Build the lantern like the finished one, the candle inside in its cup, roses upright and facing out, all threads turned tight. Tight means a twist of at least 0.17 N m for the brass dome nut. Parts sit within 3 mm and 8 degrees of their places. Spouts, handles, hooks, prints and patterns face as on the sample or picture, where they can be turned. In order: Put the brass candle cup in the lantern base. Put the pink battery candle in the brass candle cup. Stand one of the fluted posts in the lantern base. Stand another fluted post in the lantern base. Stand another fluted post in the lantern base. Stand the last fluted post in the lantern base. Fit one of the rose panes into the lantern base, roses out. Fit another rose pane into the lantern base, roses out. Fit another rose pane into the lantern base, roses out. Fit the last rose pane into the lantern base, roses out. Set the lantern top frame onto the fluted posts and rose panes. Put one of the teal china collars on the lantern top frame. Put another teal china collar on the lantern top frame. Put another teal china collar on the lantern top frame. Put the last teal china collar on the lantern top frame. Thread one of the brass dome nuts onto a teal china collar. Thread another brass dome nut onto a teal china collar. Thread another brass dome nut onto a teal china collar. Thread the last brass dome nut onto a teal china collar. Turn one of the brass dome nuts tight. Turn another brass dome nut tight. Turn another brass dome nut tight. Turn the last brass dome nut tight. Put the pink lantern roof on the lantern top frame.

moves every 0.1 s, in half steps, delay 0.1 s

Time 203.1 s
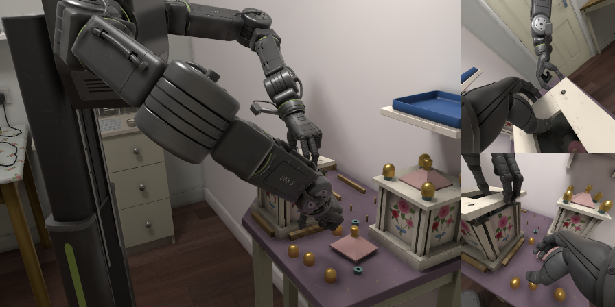C522 R533615433474587542590506543033t512517605i520562605m505562605r492534556l483533550e483531361 L533595464504599484461516591040t513487604i520434605m505434605r492466550l482467545e512526560

L498506499509500501500m500504499
L497510498511500502500t501490499l500499499
L497510498512500503500t501491499r499499499
L497510498512500503500t501492499
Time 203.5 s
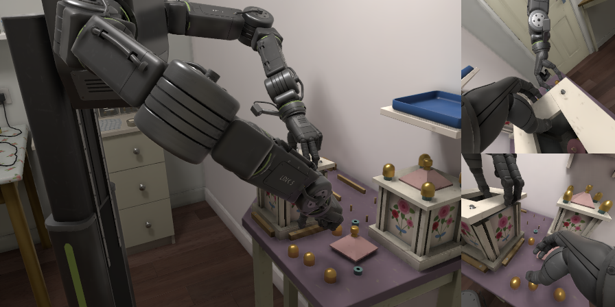C522 R533615433474587542590506543033t512517605i520562605m505562605r492534556l483533550e483531361 L533596464502599489461511591040t512487605i520434605m505434605r492465548l482466544e513525558

L497510498513500502500
L498510499513500502500i499504500r500499501
L498510499511500502500t500492499
L498510499508500503500
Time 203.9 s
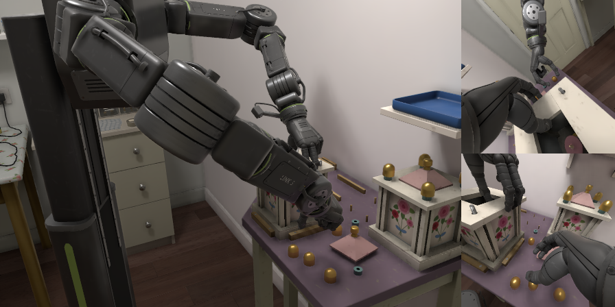C522 R533615433474587542590506543033t512517605i520562605m505562605r492534556l483533550e483531361 L533598464501600497461503592040t513487605i520434606m505434605r491465548l482465543e515524554

L497510501506500502500
L497510501l500500501
L497508501t500493499i500503499m500503500e504494491
Le503496492
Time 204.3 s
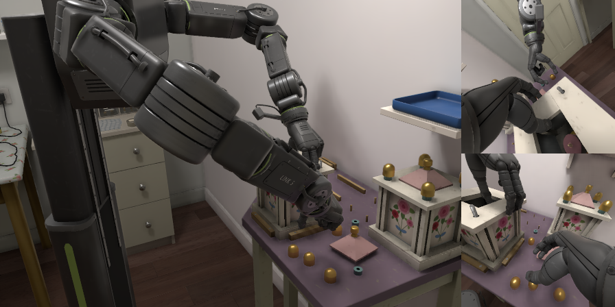C522 R533615433474587542590506543033t512517605i520562605m505562605r492534556l483533550e483531361 L533600463500600500461500592040t512487605i519434606m505434605r491464548l482465544e516523552

Lt500491499i500504500
Lt501489499i500505500m500505499
Lt501488499i500506500m500506499r500500499l500500499
Lt501489498
L497500501m500505499
Lr500500499
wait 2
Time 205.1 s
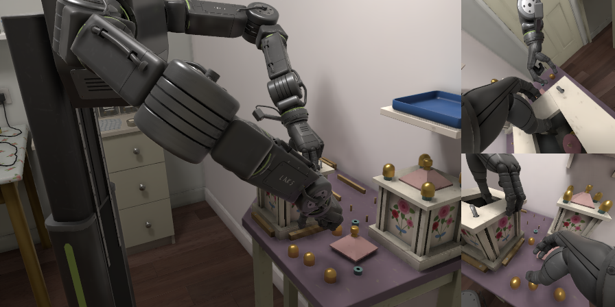C522 R533615433474587542590506543033t512517605i520562605m505562605r492534556l483533550e483531362 L533600463500600500461500592040t512486604i520434606m505434605r492464547l481465543e516522551

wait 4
L499498502t501490499i499505499
Lt500495500i500502500m500502500
Lt500501500i501500500m500499500
Li500499500
L497500501t500501500i500498500m500498500
Lt500502500i500497500m500498500
Lt500503500i500496500m500496500
Lt500507500i500494500m500494500r500501503l500501503
hold
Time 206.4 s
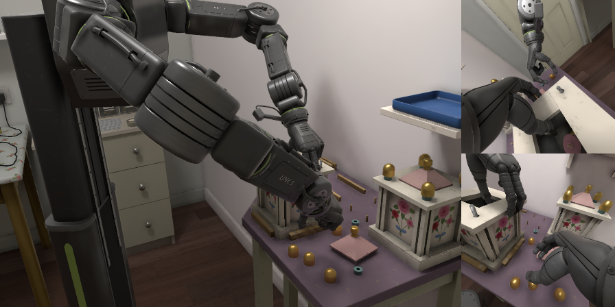C522 R533615433474587542590506543033t512517605i520562605m505562605r492534556l483533550e483531362 L533600463500600500461500592046t512490604i520430606m505431605r492464547l481465543e516522551

Lr500503504l501502503
Lr500501505l501501504
L498490503
L498476503
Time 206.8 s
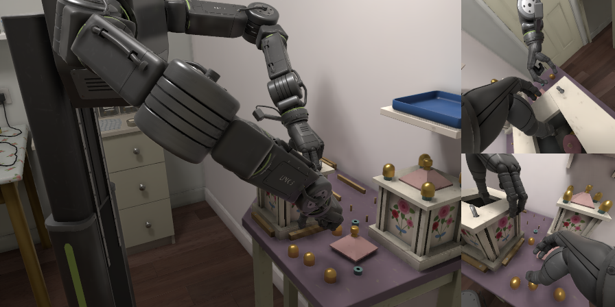C522 R533615433474587542590506543033t512517605i520562605m505562605r492534556l483533550e483531362 L533600463500600500461500592057t512495604i520426606m505426605r492467551l482467546e516522551

L500454519500496500500r500500502l500500501
L506432542500492500500t500499500m500501500l500500501
L514430574500484500500t500493500i500505500m500506500
L520444604500478500500t500488500i500511500m500512500
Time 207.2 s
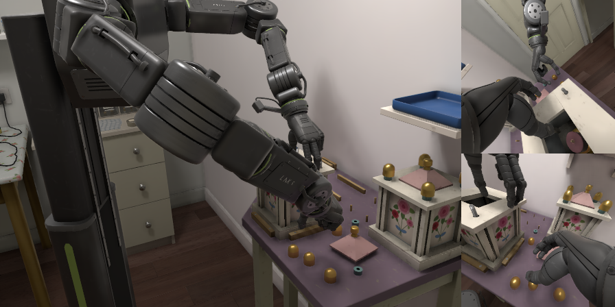C522 R533615433474587542590506543033t512517605i520562605m505562605r492534556l483533550e483531362 L534594466500600500459500591057t512496604i520426606m505426605r492466555l482467550e516518555

L525472626500472500500t500488500i500511500m500512500e447470595
L528496636500470500500t500491500m500505500
L528520636500470500500t500497500i500505500m500504500
L527542630500470500500t500502500i500502500m500501500
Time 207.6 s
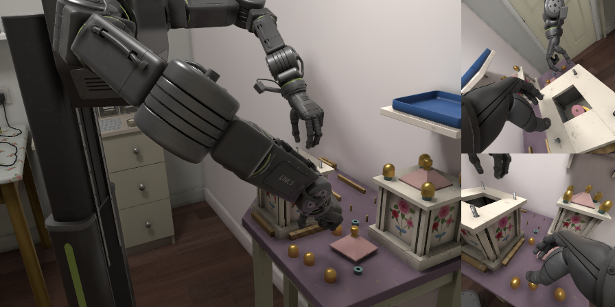C522 R533615433474587542590506543033t512517605i520562605m505562605r492534556l483533550e483531362 L538588484500600500447501585033t512483605i520437606m505438605r492466556l482467550e507513570

L523566618500474500500t501497499i499504499m500505499r500500499l501500499
L519588606502476501500t500498500i500501500m500501500r500499500l501500500
L516608585502482501500t500496499i500503499m500502499r500500499
L512622565503486499500t500500501i500499500m500499500r500500501
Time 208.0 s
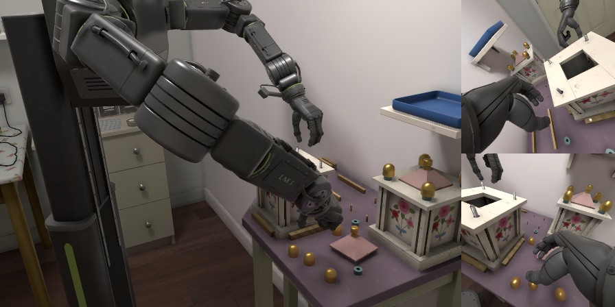C522 R533615433474587542590506543033t512517605i520562605m505562605r492534556l483533550e483531362 L543597505500600499434501575027t513481604i520441605m505441605r492466555l482467550e498517581

L508628543501490498500
L502630525t500501500i500499500
L498612513
L497586505
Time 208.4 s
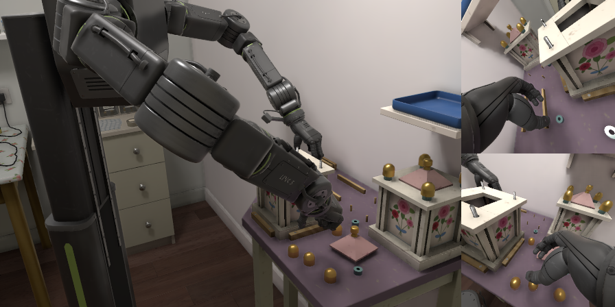C522 R533615433474587542590506543033t512517605i520562605m505562605r492534556l483533550e483530362 L545618514500600500429500570028t513481605i520440605m505441605r492466556l483467550e496529580

L497552501
L498526499
hold
hold
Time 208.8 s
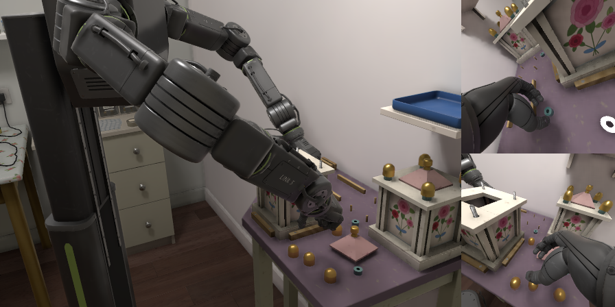C522 R533615433474587542590506543033t512517605i520562605m505562605r492534556l483533550e483530362 L545630514500600500429500570028t513481604i520441605m505441605r492466556l483467550e496537577

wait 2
L497500501
L497510501
L498522499502498501500
L497530498
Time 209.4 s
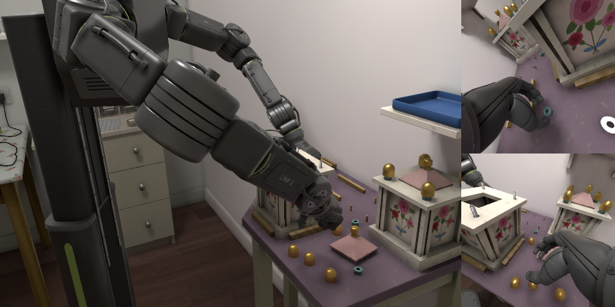C522 R533615433474587542590506543033t512517605i520562605m505562605r492534556l483533550e483531362 L545630514500600500429500570028t513481604i520441605m505441605r492466556l483467550e496538577

L497528498
L498520499500500500500
hold
hold
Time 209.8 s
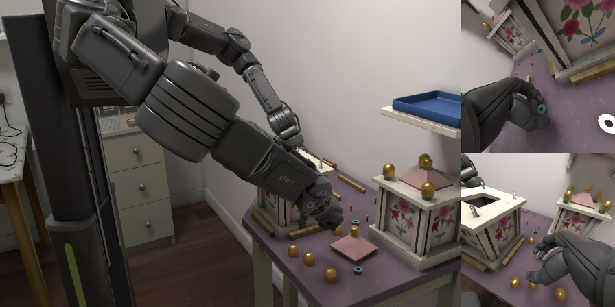C522 R533615433474587542590506543033t512517605i520562605m505562605r492534556l483533550e483531362 L545635514499600500428499570028t513481604i520441605m505441605r492466556l483467550e496541575

L497500501t500498500i500501500m500502500
Lt500492500i500507500m500508500
Lt500489500i500511500m500511500
Lt500497500i500502500m500501500
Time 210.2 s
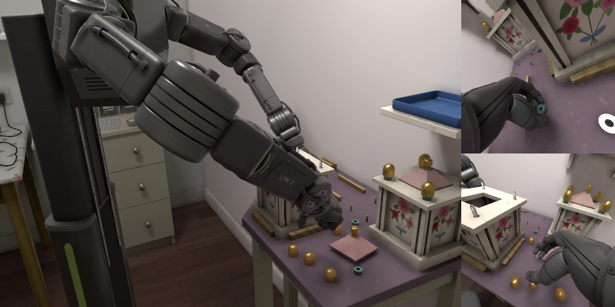C522 R533615433474587542590506543033t512517605i520562605m505562605r492534556l483533550e483531362 L545635514500600500428500570020t513478604i520444605m505445605r492466556l483467550e496541575

Lt500494498i499502499m500502499r500500499l500500499
Lt501490497i499502499m500504498r500500497l500500498
L498498499t501488497i499505499m500506498
L497486501l501500498
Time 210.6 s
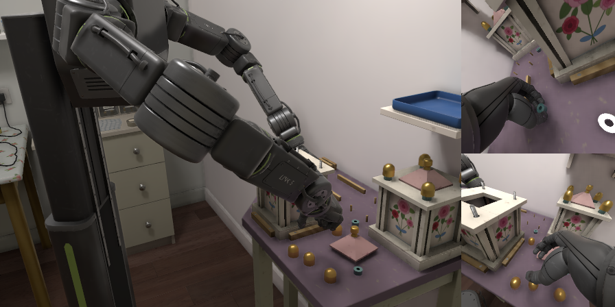C522 R533615433474587542590506543033t512517605i520562605m505562605r492534556l483533550e483531362 L545635514500600500428499570012t513472603i519448605m506448605r492466554l482467549e496541575

L497468501m499505498r500500498l501500498e506474509
L499436502r500500498e510450518
L498408499r500500498l500500498
L496384495
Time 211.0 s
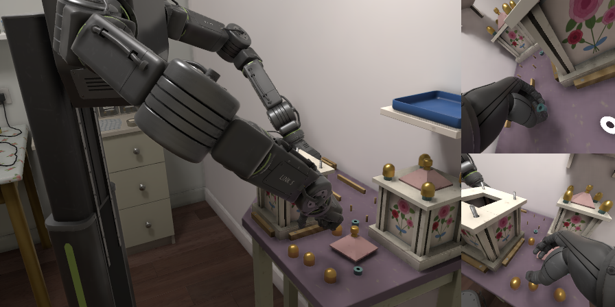C522 R533615433474587542590506543033t512517605i520562605m505562605r492534556l483533550e483531362 L545629514500600500428500570011t513472604i519448605m505448605r492466552l483467547e496538577

L492372490i500505498m500506498r500500498l500500498
L487368480
L483370465499498502500
L473378446499496502500i499504499r500499498l500499499e504448505
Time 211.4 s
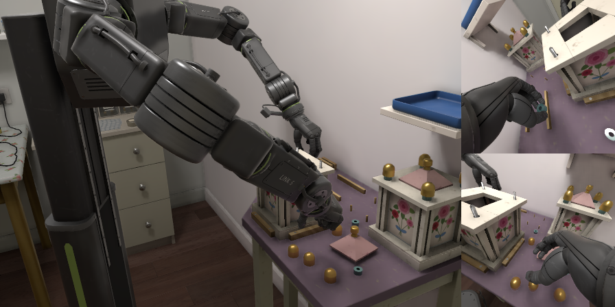C522 R533615433474587542590506543033t512517605i520562605m505562605r492534556l483533550e483531362 L544608512500600500428500569011t513472604i520449604m505448605r492467550l482467545e495525582

L466390428500496500500e517456492
L460404412500494500500e530472476
L456420399500494500500e544484459
L451436389500494500500r499499499l500499499
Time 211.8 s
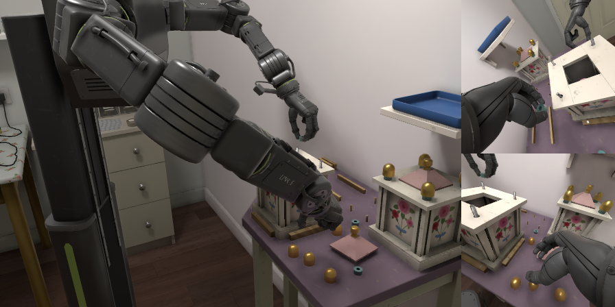C522 R533615433474587542590506543033t512517605i520562605m505562605r492534556l483533550e483531362 L539590500500600500426500567011t513472604i520449605m505448605r492466548l482466544e497518582

L447454384500492500500
L446474378500492500500
L444490377500492500500e567528394
L445506376498492499500e563534379
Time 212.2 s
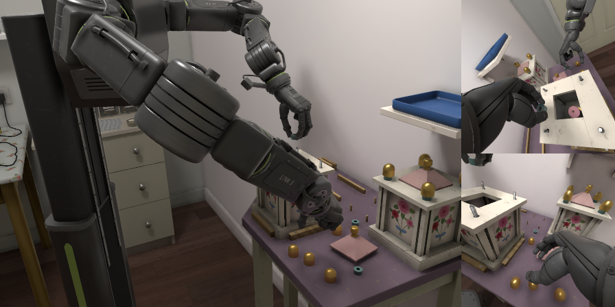C522 R533615433474587542590506543033t512517605i520562605m505562605r492534556l483533550e483531362 L531583481500600501423499564011t513472604i520449605m505448605r491465547l482465543e507518571

L446516381498492499500
L455528404
L466536432497496501500
L481536464
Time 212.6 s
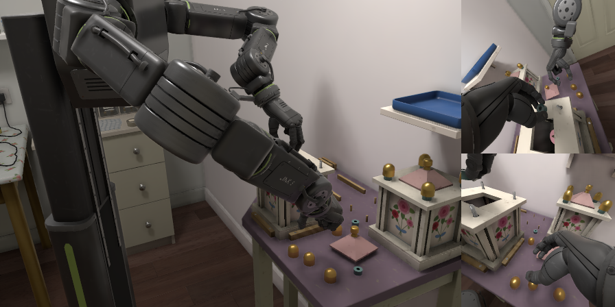C522 R533615433474587542590506543033t512517605i520562605m505562605r492534556l482533550e483530362 L523586462500600501421499561011t513472604i520449605m505448605r491465547l482465543e516524551

L490528486t499494499i500502500m500504499r500499499
L497516498
Lt499494498r500499500
hold
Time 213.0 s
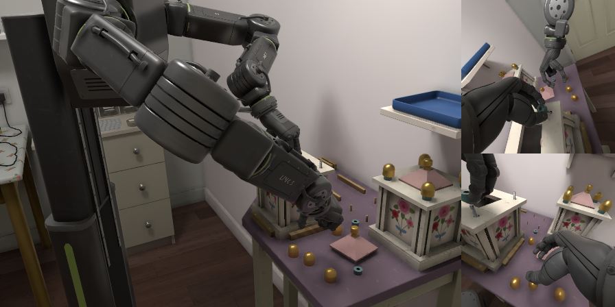C522 R533615433474587542590506543033t512517605i520562605m505562605r492534556l483533550e483531362 L521591459500600500420500560012t512472604i520448605m505448605r491464547l482465543e517529546

hold
Lt501492498i499504499m500506498
hold
hold
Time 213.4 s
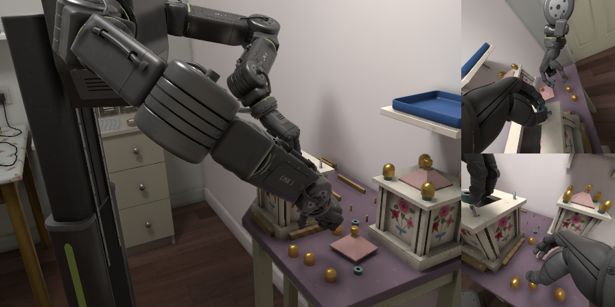C522 R533615433474587542590506543033t512517605i520562605m505562605r492534556l483533550e483531362 L521591459500600500420500560011t512473604i520449605m505448605r491464547l482465543e516530546

hold
L498498503
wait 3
L499502502501500498500
L496506502501500496500
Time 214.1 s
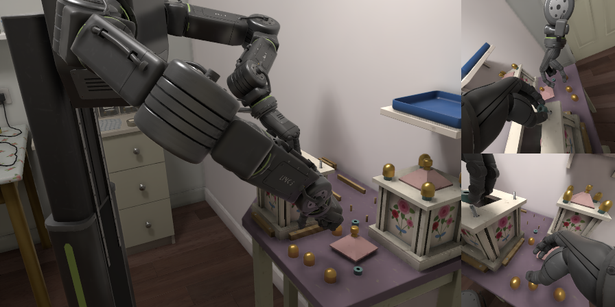C522 R533615433474587542590506543033t512517605i520562605m505562605r492534556l483533550e483531362 L521591459500600500420500560011t512473604i519449605m505449605r491464547l482465543e516530546

L494510501
L494512501501500496500
L496512502
L499512502
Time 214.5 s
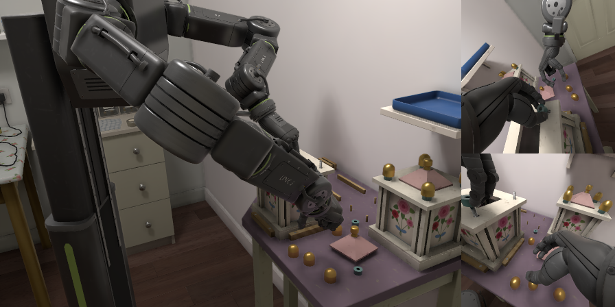C522 R533615433474587542590506543033t512517605i520562605m505562605r492534556l483533550e483531362 L521593459502600500420501560011t512473604i519449605m505449605r491464547l482465543e516531546

L499514502
L499514502
L499514502e499504497
L497514501e501502496
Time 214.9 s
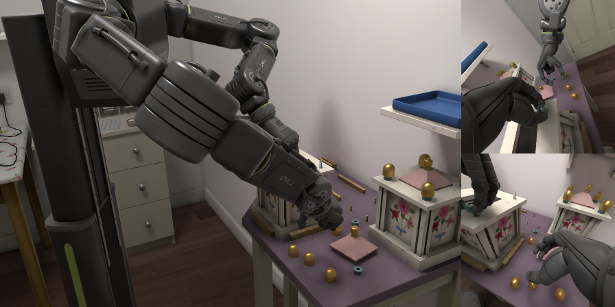C522 R533615433474587542590506543033t512517605i520562605m505562605r492534556l483533550e483531362 L521595459502600500420501560011t512473604i519449605m505449605r491464547l482465543e516532545

L496512502
L498510503
L498508503
hold
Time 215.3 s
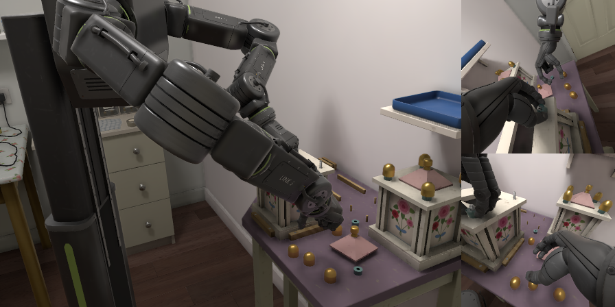C522 R533615433474587542590506543033t512517605i520562605m505562605r492534556l483533550e483531362 L521597459502600500420502560011t512473604i519449605m505449605r491464547l482465543e516533545

L499498502
Lt501491498
hold
Lt501491497
hold
